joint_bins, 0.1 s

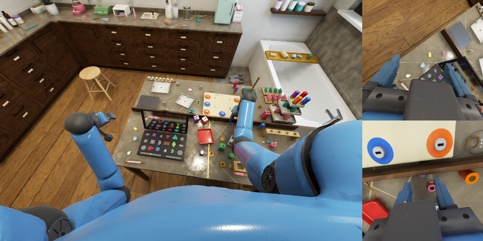R joints 31 28 66 0 -94 -15, 526 -482 70, 0 0 -100, -27 -96 0, 49. L joints 11 8 135 0 -108 15, 505 302 306, 55 11 -83, 41 -90 15, 94. Torso joints 802. Base. Camera 99 -13 864, 53 -10 -84, -18 -98 0

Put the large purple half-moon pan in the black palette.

128 129 121 128 134 128 134 128 128 128 128 128 128 255 128 128 128 128
